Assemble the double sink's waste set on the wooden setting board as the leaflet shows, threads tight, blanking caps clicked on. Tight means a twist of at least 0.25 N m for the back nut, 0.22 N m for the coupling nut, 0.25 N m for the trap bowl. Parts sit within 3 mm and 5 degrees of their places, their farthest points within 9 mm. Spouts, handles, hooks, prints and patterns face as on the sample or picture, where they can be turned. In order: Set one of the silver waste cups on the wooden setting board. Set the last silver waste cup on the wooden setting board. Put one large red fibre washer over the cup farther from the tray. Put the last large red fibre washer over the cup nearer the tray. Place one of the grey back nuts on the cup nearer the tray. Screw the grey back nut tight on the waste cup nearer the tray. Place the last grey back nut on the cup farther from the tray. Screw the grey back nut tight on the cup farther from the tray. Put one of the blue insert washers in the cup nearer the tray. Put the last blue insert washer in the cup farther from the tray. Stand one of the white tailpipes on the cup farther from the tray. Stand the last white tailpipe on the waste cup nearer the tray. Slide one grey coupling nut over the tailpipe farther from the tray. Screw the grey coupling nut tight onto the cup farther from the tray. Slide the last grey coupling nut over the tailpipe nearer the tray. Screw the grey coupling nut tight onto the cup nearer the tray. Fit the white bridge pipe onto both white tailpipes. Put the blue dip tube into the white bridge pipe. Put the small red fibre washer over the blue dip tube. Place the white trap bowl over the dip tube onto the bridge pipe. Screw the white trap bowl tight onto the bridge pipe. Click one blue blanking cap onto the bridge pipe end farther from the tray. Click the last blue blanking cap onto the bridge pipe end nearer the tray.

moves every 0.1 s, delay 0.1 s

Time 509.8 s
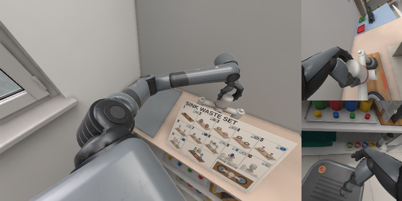C546 R540746239448585508578543546096t517487622i529606623m506607625r482607621e536623173 L608599354499600501400499499060t517491624i527415625m506414625r486457557e498573348 E554546

hold
L500502499500500500500
L499503497500499500500t500458490i499521498m500522495
L499503497500499499500
hold
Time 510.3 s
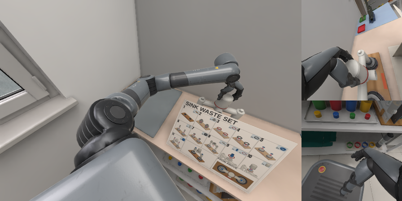C546 R540746239448585508578543546096t517487622i529606623m506607625r482607621e536623173 L608599354499600501400500497060t516491624i527415625m506414625r486457557e497573348 E554546

Lt501460490i499520497
L500503500500501501500
hold
hold
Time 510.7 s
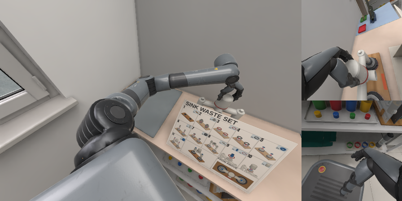C546 R540746239448585508578543546096t517487622i529606623m506607625r482607621e536623173 L608600354500600502400500496060t516491623i527416624m506414625r486457557e497573348 E554546

L500502500500501500500t500479498i500510500m500511499
L500501500500500500500t500499500i500500501m500501500
Lt500501500i500499500m500499500
L500500500t500501500i500499500m500499500
L500493500t500501500i500498500m500498500
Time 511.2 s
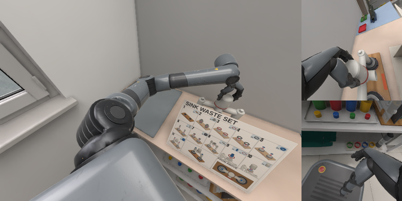C546 R540746239448585508578543546096t517487622i529606623m506607625r482607621e536623173 L608600354500600502400500496064t516494623i527414625m506413625r486457557e497573348 E554546

L500485499500502500500t500502500i500497500m500498500
L500479499t500509500i501492500m500492500r500501504
L499481499t501513500i501488500m500487500r500501505
L499489500t501509500i501492500m500491500r500501505
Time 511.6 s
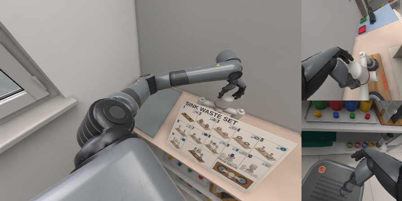C546 R540746239448585508578543546096t517487622i529606623m506607625r482607621e536623173 L608593353500600502400500498075t516499624i528408625m506407625r487458559e498571348 E554546

Lt501502500i500498500m500497500r500501505
Lm500502500r500501505
Lr500501504
L500498500t500498500i500501500
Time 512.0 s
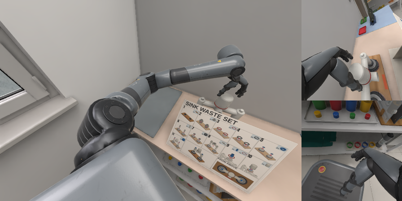C546 R540746239448585508578543546096t517487622i529606623m506607625r482607621e536623173 L607591353500600502400500498085t517504624i528403625m506402625r487459565e498570349 E554546

L498490501500499500500t500492500i499507500m500506500
L492482504500498500500t500488500i499511500m500511500
L479486512500494500500t500489500i499510500m500511500
L466495520500491500500t500489500i499510500m500511500
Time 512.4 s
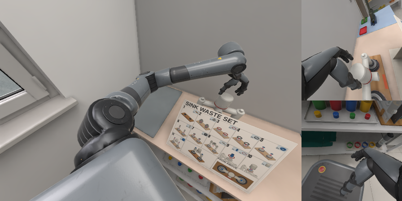C546 R539746239448585508578543546096t517487622i529606623m506607625r482607621e536623173 L605586355500600502400500495068t517495624i527412625m506410625r487460566e495568350 E554546

L459502524500489500500t500489500i499510500m500512500
L458503526500489500500t500495500i499506500m500507500
L461504524499490500500t501490499i500504499m500506498r500500499
L464504521499490501500t500501500i500503500m500503500r500500501
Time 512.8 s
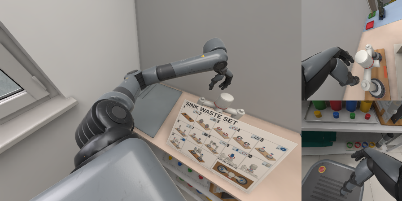C546 R540746239448585508578543546096t517487622i529606623m506607625r482607621e536623173 L588587365500600502402500479047t517485624i526422625m506422625r487460566e478569352 E554546

L470503517500492501500t500498500i500503500m500503500e471493501
L477502514500494501500t500487498i499509499m500508499r500500499
L484501510500496500500t500499500i500501500m500501500r500500499
L490501506500497500500t500501500r500501500
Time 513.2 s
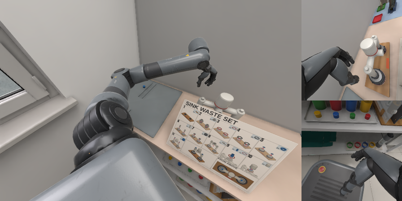C546 R540746239448585509578543546096t517487622i529606623m506607625r482607621e536623173 L576588372499600501405500468032t517477623i526428624m506428624r487460566e467567352 E554546

L495501503r500500501
hold
hold
hold
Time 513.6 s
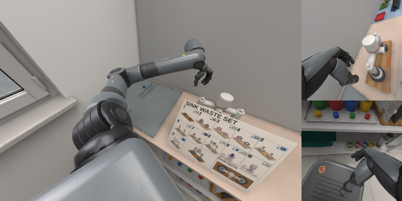C546 R540746239448585508578543546096t517487622i529606623m506607625r482607621e536623173 L574588373499600501406500467039t517481623i526425625m506425625r487460567e466567352 E554546

R500502500 L500502500
R500509500e501508501 L500509500e501509500
R500517500e500517500 L501517500e501518500
R501522500e501522501 L501523500e500522500
R500523500e503522502 L500523500e499521500
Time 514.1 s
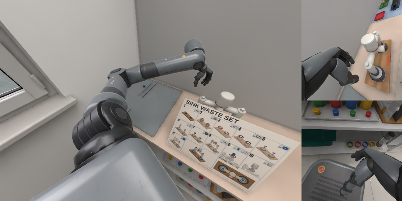C546 R539747239448585508578543546096t517487622i529606623m506607625r482607621e537625174 L574589373499600501406500467040t517481623i526425625m506425625r487460567e466568352 E554546

R500520500e500521500 L499520500e500520500
R500513500e496516496 L500512500e501516500
L500504499
hold
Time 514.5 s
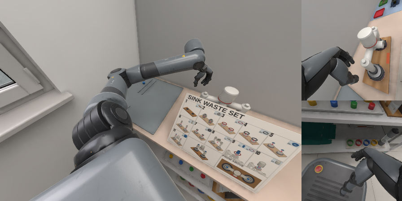C546 R539746239448585508578543546096t517487622i529606623m506607625r482607621e536623173 L574588373499600501406500467040t517481623i526425625m506425625r487460567e466567352 E554546

hold
hold
L490505510500497500500
L480510520500494500500
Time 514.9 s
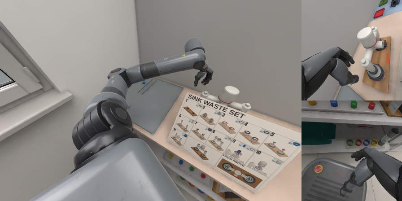C546 R539746239448585508578543546096t517487622i529606623m506607625r482607621e536623173 L574589374499600501406500466040t517481623i526425625m506425625r487460567e465567352 E554546

L470514528500491500500
L464517532500489500500
L462518535500489500500
L463518535500489500500
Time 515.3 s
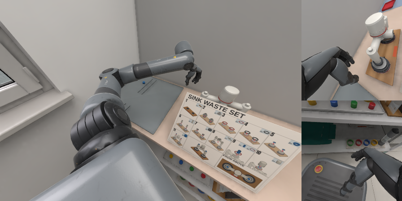C546 R540746239448585508578543546096t517487622i529606623m506607625r482607621e536623173 L560595386499600501411500453040t517481623i526425625m506425625r487460567e453566349 E554546

L463518536500488500500
L462518536500488500500
L461519536500488500500
L462518535500488500500e484496493
